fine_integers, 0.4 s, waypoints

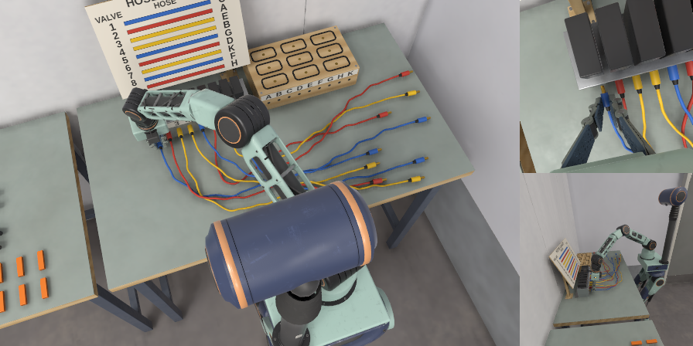R 613 319 55, 19 0 -98, 0 -100 0, 14. Base. Camera -208 216 1295, 44 -12 -89, -32 -95 -3
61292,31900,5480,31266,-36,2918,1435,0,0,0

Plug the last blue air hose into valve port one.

63646,31949,5420,31261,-28,3039,0,-10,0,1
